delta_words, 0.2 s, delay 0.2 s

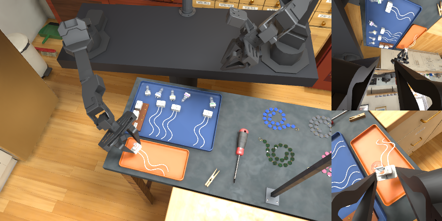R -166 812 312, 47 83 -31, -60 4 -80, 34. L 132 598 486, -67 74 -6, -15 -21 -97, 30. Camera 1746, -6 87 49, 100 7 0

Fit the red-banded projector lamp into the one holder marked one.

R right 5 down 30 away 3 tipaway 0 close 10 L right 0 tipaway 0
